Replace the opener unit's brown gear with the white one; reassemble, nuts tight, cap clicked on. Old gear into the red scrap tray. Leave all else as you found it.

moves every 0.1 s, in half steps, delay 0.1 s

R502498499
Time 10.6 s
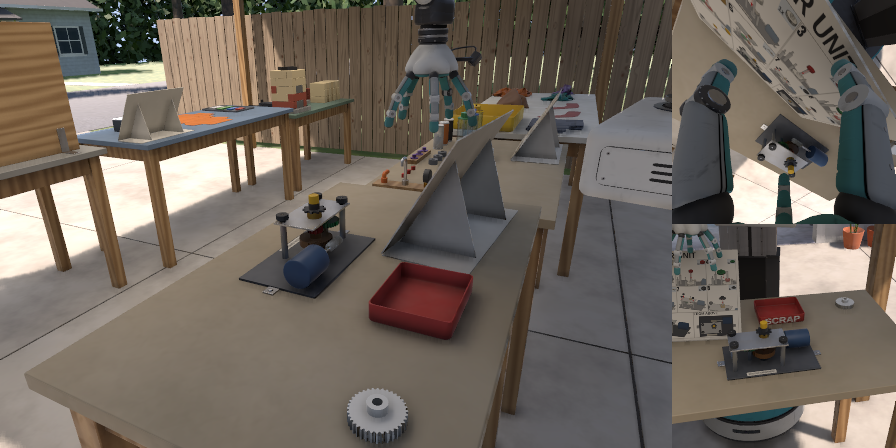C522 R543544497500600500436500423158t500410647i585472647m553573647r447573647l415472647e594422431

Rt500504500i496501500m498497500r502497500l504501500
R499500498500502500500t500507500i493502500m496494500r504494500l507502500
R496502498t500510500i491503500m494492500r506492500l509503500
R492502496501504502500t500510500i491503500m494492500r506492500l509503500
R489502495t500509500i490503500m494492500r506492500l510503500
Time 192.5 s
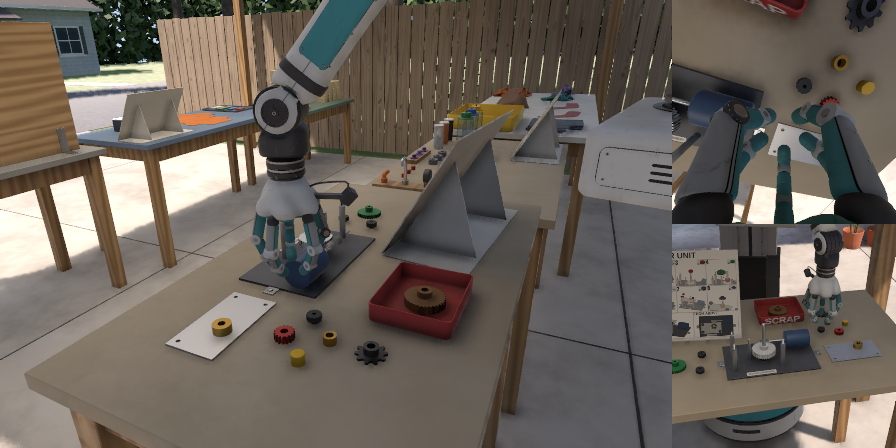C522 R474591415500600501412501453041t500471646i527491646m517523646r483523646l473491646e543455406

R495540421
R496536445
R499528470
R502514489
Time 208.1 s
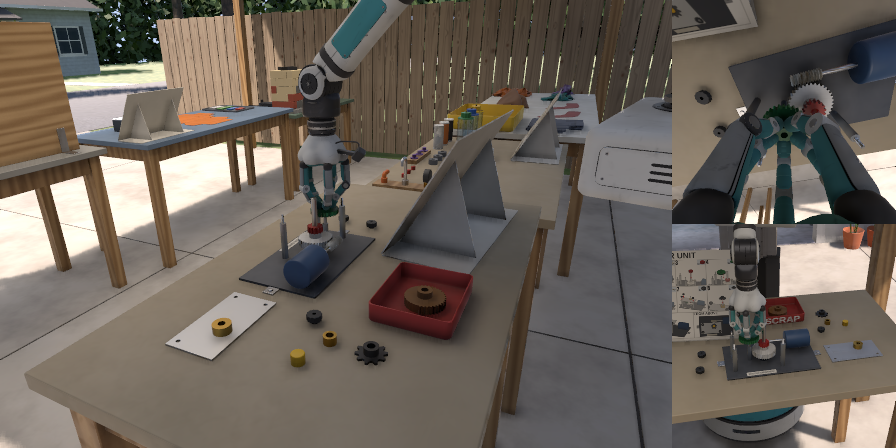C522 R486586486500600500400500507014t500485647i514495646m508513646r491512647l487495646e553459442

R503510501
R503510501
R504510499
R504510499
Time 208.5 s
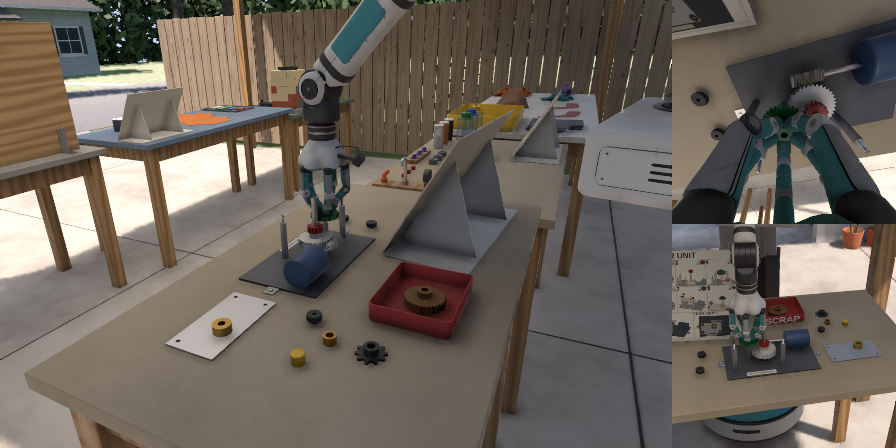C522 R486588486500600500400500507014t500485647i514495646m508513646r491512647l487495646e552461442

R503510501
R503508501
R503508501
R503510501m491484489l515506491
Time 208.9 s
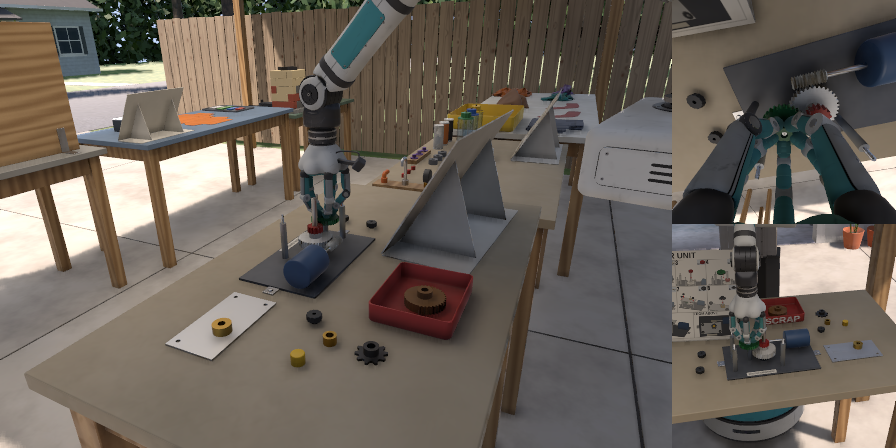C522 R486591486500600500400500507014t500485647i514495646m508513646r491512647l487495646e552462443

R503510501
hold
hold
R503498501
hold
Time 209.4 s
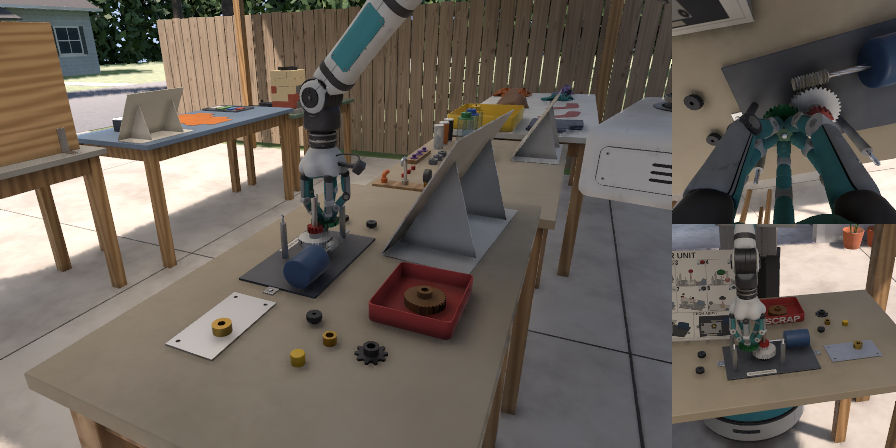C522 R486592486500600500400500507014t500485647i514495646m509512646r491512647l486496646e552463443

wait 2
Rt500510494i488504493m494488493r507488492l511504494
Rt500503498i496501498m498496498r502496498l503501498
Rt500499500i501500500m500501500r500501500l499500500
hold
Rt500499500i501500500m500501500r500501500
Rm501500500r499500500l499500500
Rt500497499i503499499m502502499r498502499l497499499
Rt500494499i505499499m503504499r497504499l494498499
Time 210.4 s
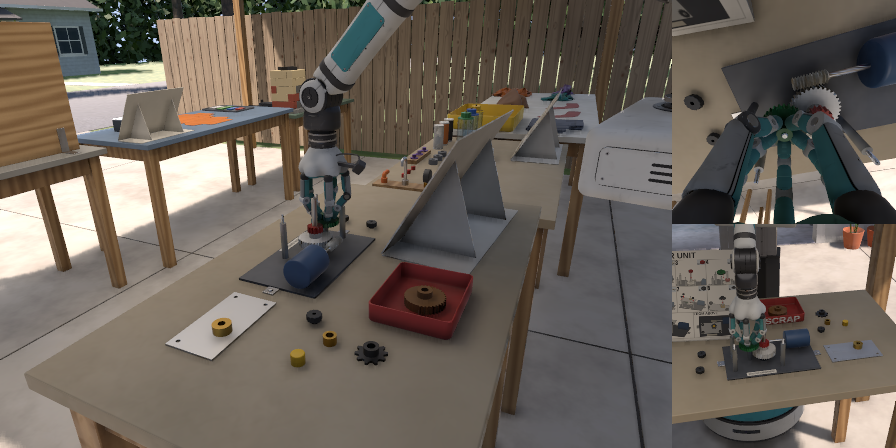C522 R486592486500600500400500507019t500483647i516495647m510515647r490514647l484495646e552463443

Rt500496500i505499500l495498501
Ri503499500m502502500r499502500l497499501
R503496501t500498501i503499501m502502501r498502501l497499501
R502486499t500497500i503499501m502502501r498502501l497499500
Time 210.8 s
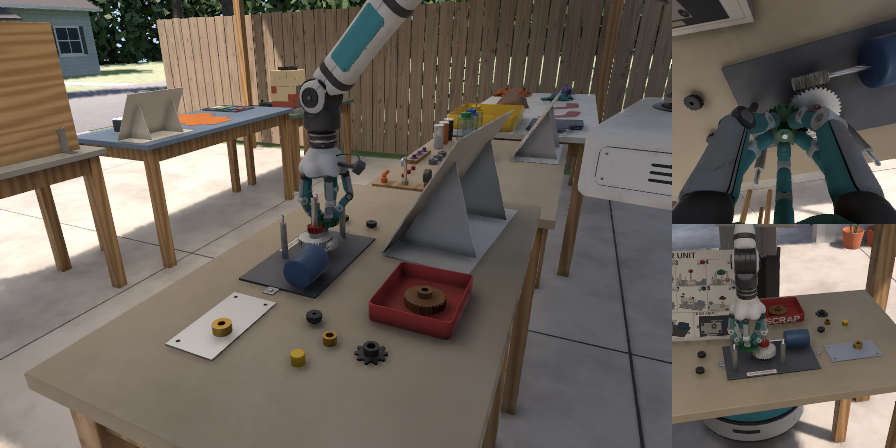C522 R486592486500600500400500507027t500478647i520493646m512518646r487518646l479493647e552463443

R502470499
R504448499m501501500r499501500
R504428499i501500500
R503420501
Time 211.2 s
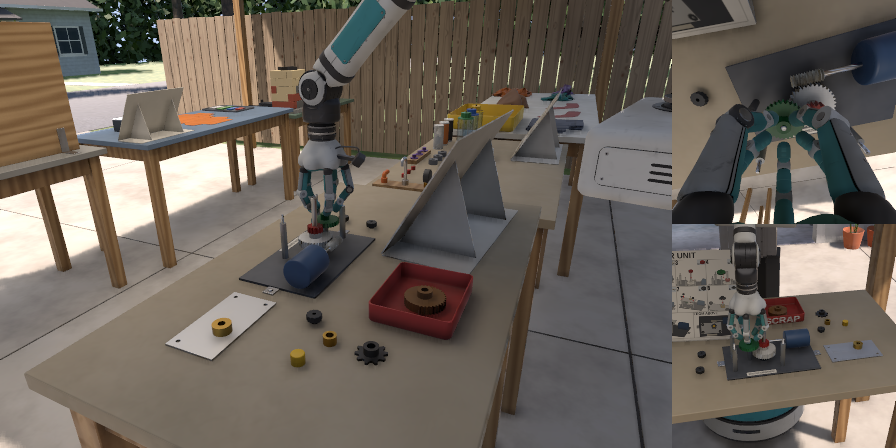C522 R486584486500600500400500507032t500476647i523493647m514519647r486519647l477492646e554457441

R502424496500498500500
R505446479500494500500
R506468459500492500500
R505492433500488500500
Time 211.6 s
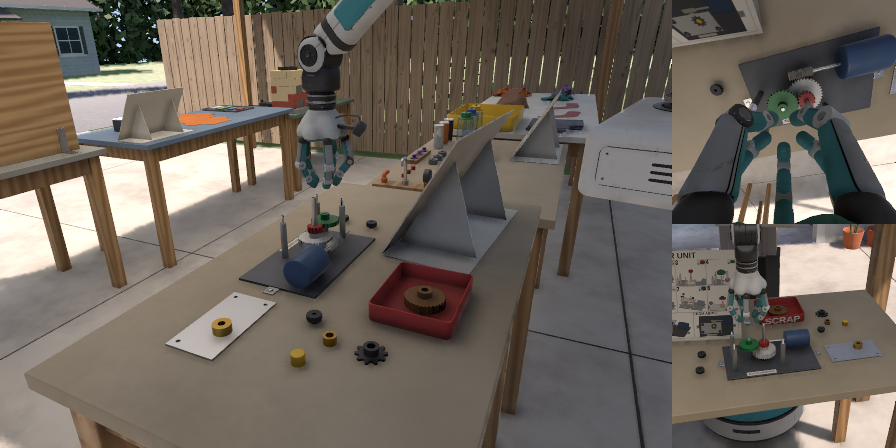C522 R486571483499600500400499505033t500476647i523493647m514520647r486519647l477492646e558449437

R507508415499486498500
R507524403499486498500
R508530402500486500500
R508534402500484500500
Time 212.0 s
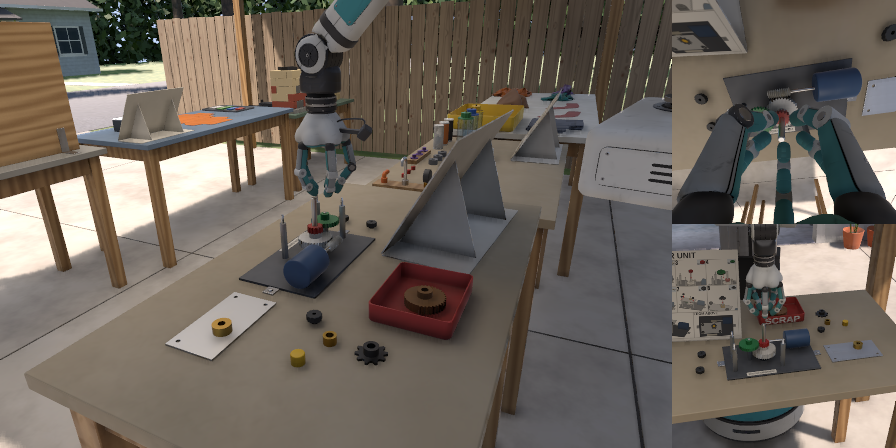C522 R487574464500600500400500495033t500476647i523493647m514520647r486519647l477492647e557445429

R508534402500482500500
R510534401498482501500
R510534401498482501500
R508534402500482500500
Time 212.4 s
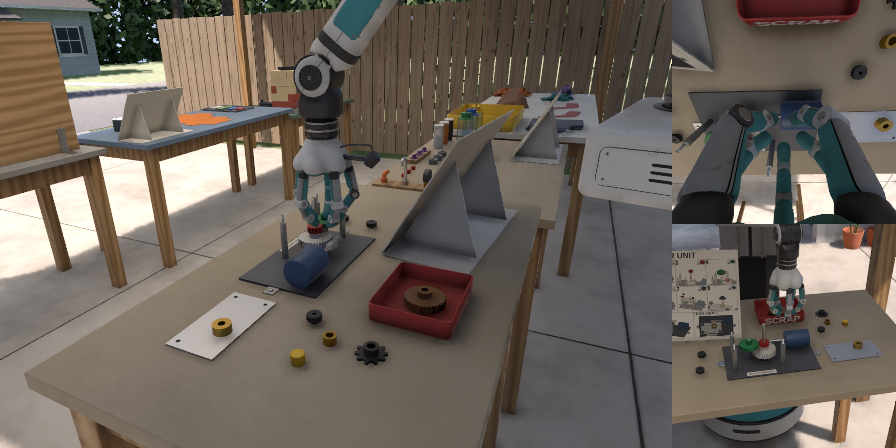C522 R488582443500600500402500482033t500476647i523493647m514520647r486519647l477492646e554444420

R507534401500482500500
R507534401498482501500
R510534401498482501500
R509534404498482501500
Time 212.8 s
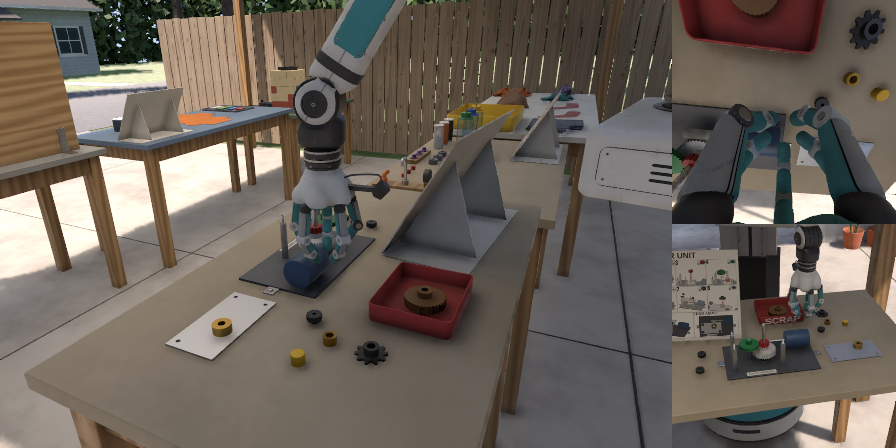C522 R489589422500600500405500469033t500476647i523493647m514520647r486519647l477492647e550446410

R509534404500484500500
R508534412500486500500
R506532423498486501500
R506526445498488501500
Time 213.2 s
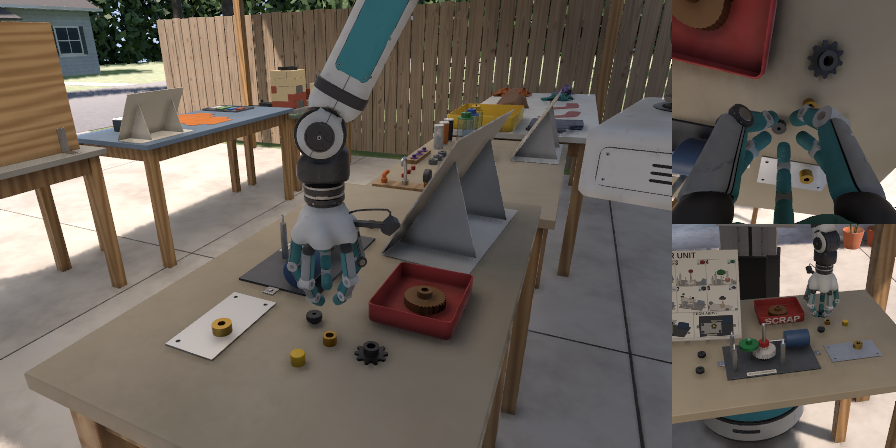C522 R490597403500600501409500458033t500476647i523493647m514520647r486519647l477492646e546450400

R503518466498492501500
R504510485
R502502496500498500500
hold
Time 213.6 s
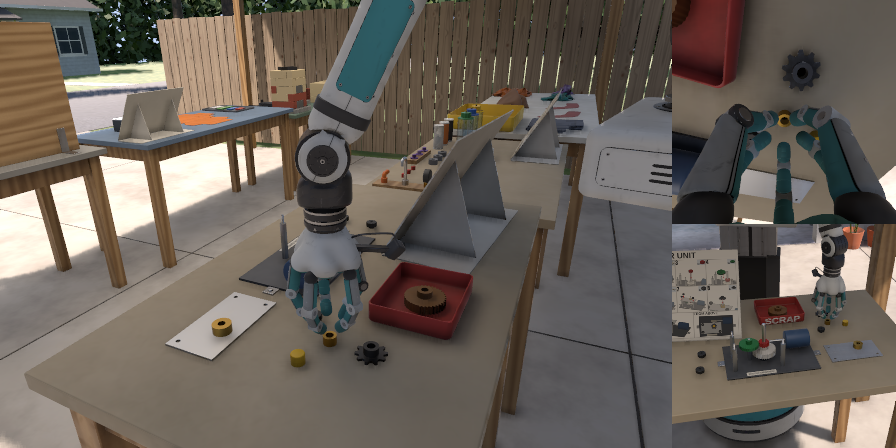C522 R490601396500600500411500454033t500476647i523493647m514520647r486519647l477492646e545452397

hold
R503508501
R503518501
R503526501
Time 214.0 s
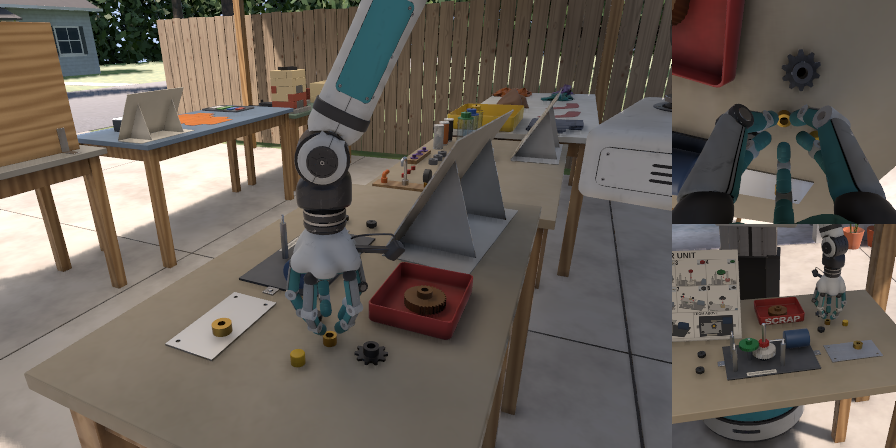C522 R490602396500600500412500453033t500476647i523493647m514520647r486519647l477492646e544453397

R503528501t500502500i498500500m499499500r501498500l501500500
R503522501t500505500i495501500m497496500r503496500l505501500
R503514501t500505500
Rt500505500i495502500m497496500r504496500l505502500
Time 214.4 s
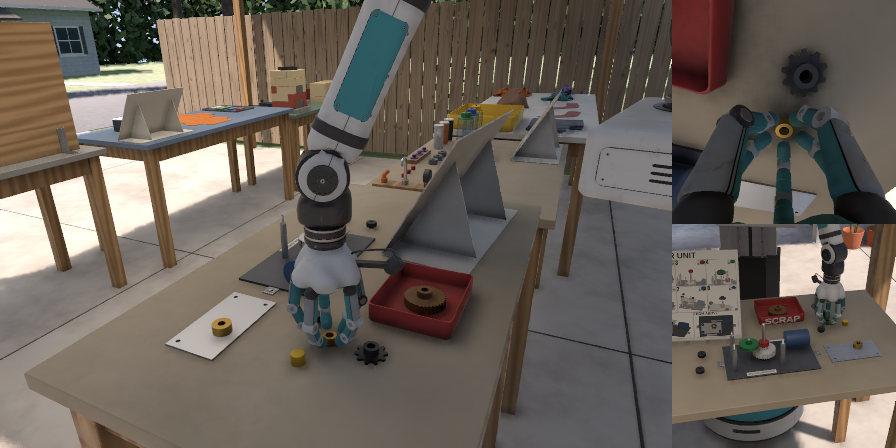C522 R490608396500600500412500453027t500479647i521493647m513518647r487517647l479493647e541457397

R502500499t500505500i495502500m497496500r504496500l505502500
Rt500505500i495502500m497496500r504495500l505502500
Rt500506500i494502500m497495500r503495500l505502500
Rt500503498i495501498m498496498r503496498l504501498
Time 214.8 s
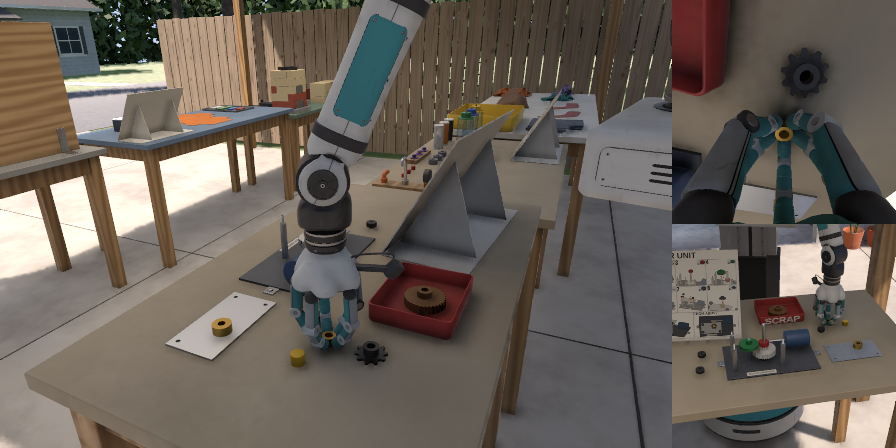C522 R490608396500600500412500453018t500483648i517495648m510514647r490514648l483494647e541457397

Rt500508495i489503493m493491493r507491493l510504493
R503498501t500512492i483505488m489486489r511485488l517506489
R503484501t500514492i481506488m489485489r511484488l518506489
R502468503t500513493i482505489
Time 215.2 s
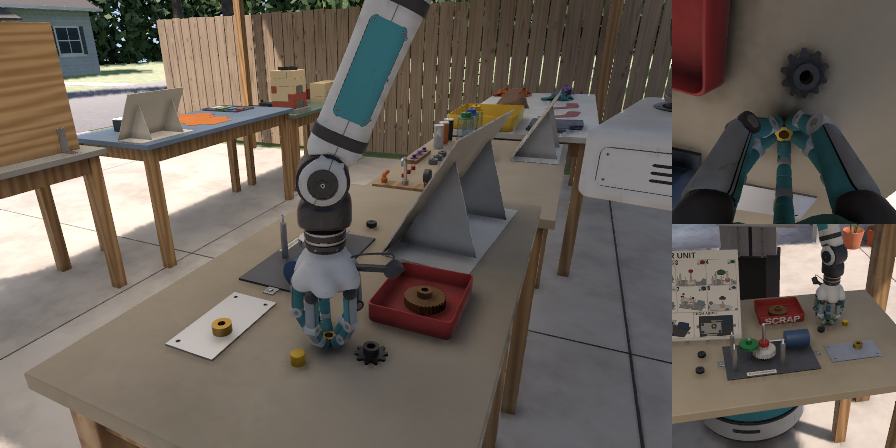C522 R490608396500600500412500453015t500484646i515496646m510513646r491513647l484495646e542456397

R502456518
R500448536m489486489l517506490
R494446562
R492450583
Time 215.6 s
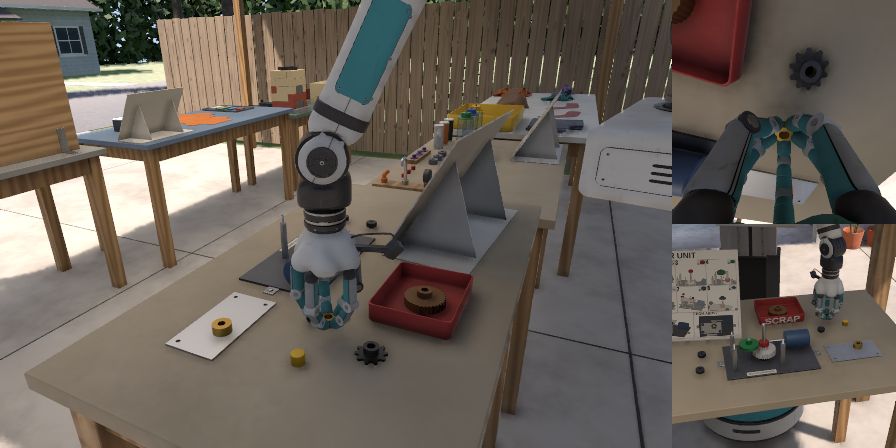C522 R490599401500600500412500453015t500485646i515496646m510513646r491512647l485495646e546450401

R491454596
R490456599
R490458599500500500500
R490460599
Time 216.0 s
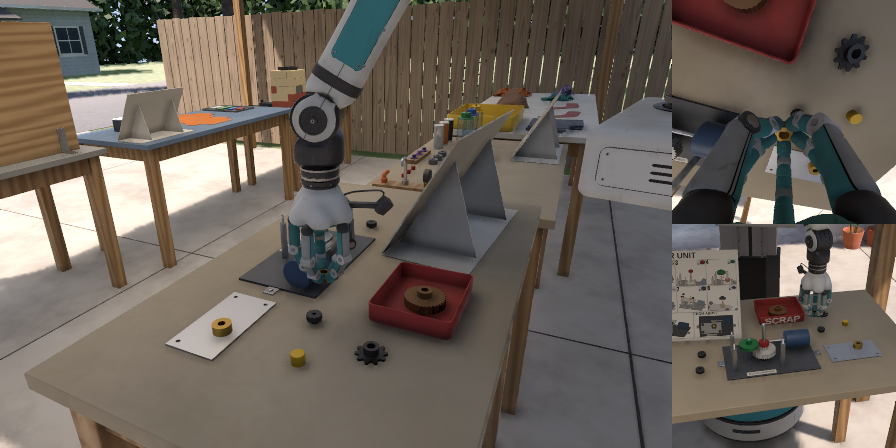C522 R487590421500600500412500453015t500485646i515496646m510512646r491512647l485495646e550446412

R492460598
R490460599
R490458599
R490460599i482504489m489487490r512485488
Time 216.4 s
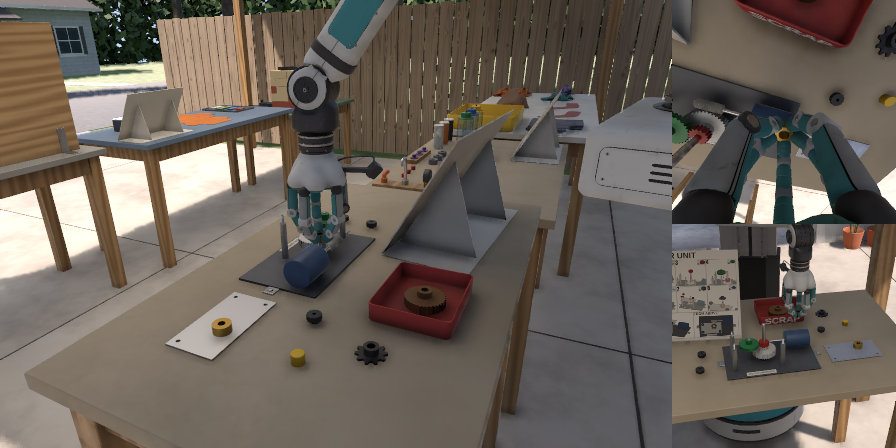C522 R485581443500600500412500453015t500485646i515496646m509512646r491512647l485495646e553445422

R490460599
R492462598
R493468592
R493476582
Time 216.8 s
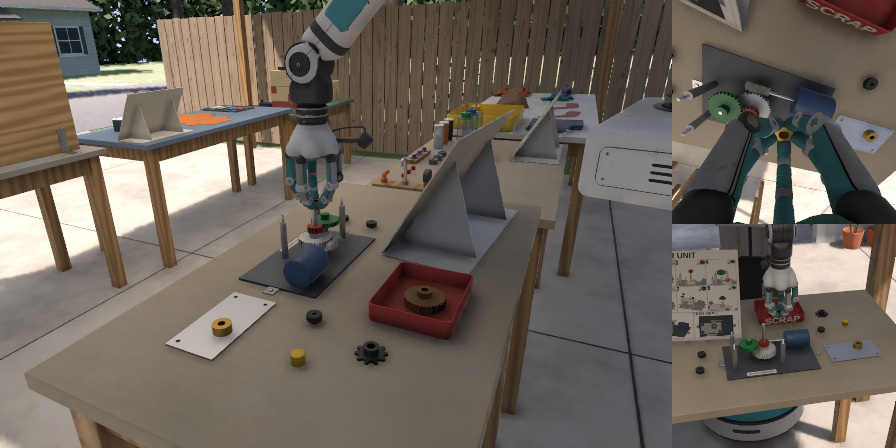C522 R483573464500600500412500453015t500484646i515495646m510512646r491512647l485495646e555447430

R495490559
R497504538
R501506519
hold
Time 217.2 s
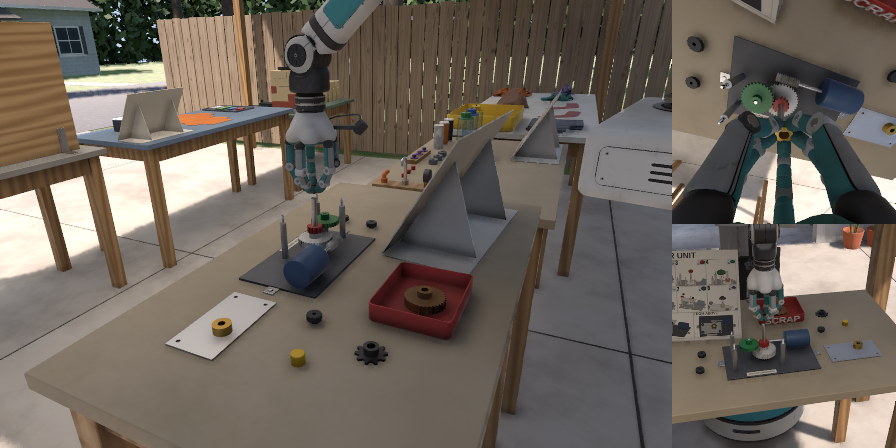C522 R481573475500600500412500453015t500484646i515495646m510512646r491512647l485495646e554451435

hold
Ri482503489m488488490
hold
R502502499
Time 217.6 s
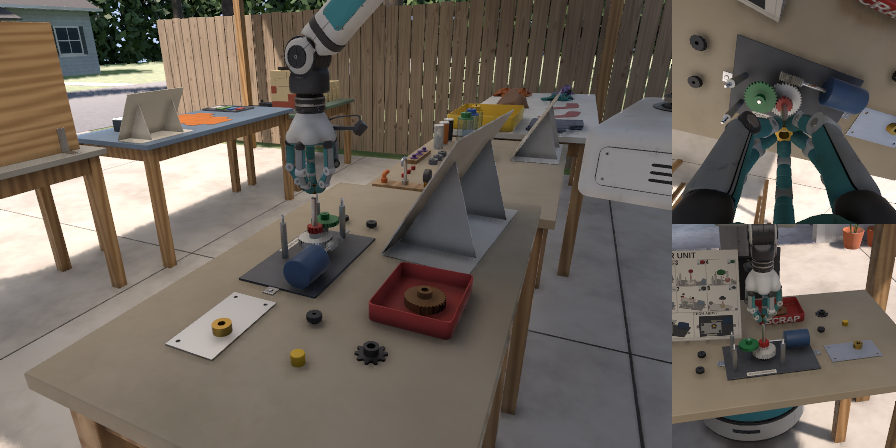C522 R481573475500600500412500453015t500484646i515495646m509513646r491512647l485495646e554451435

R500506500
R500510500
R503510501
R503508501
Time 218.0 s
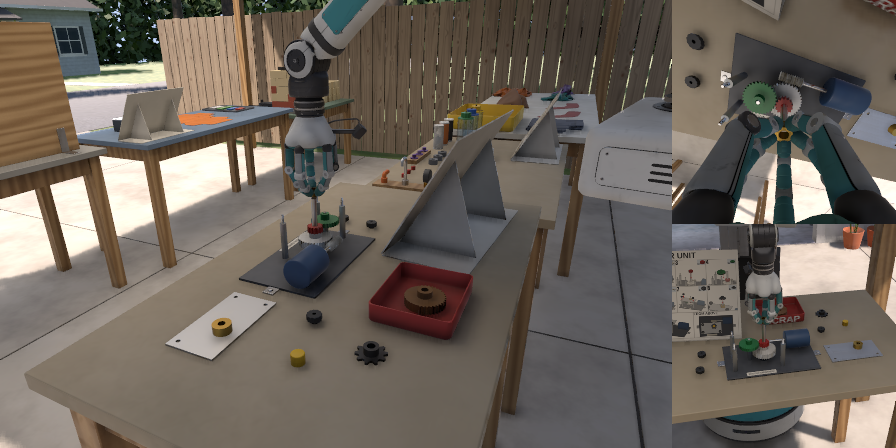C522 R481575475500600500412500453015t500484646i515495646m509513646r491512647l485495646e554452435

R503508501
R503508501
hold
R504500499
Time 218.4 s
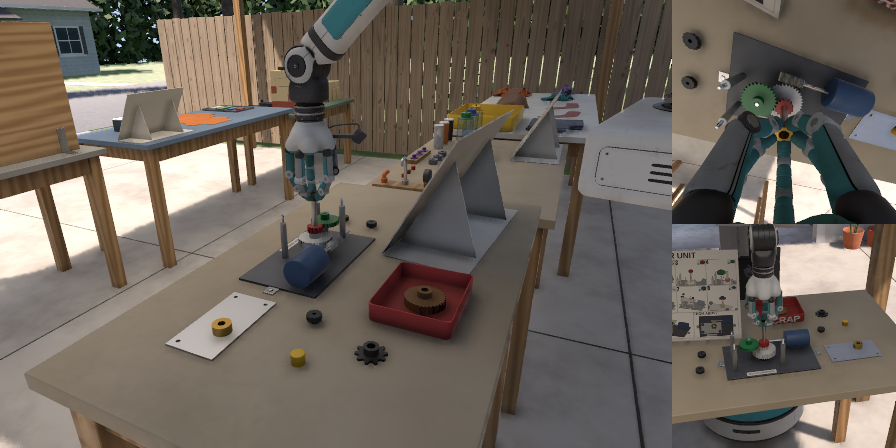C522 R481577475500600500412500453015t500484646i515495646m509513646r491512647l485495646e553453435

hold
hold
R503514501
R503532501
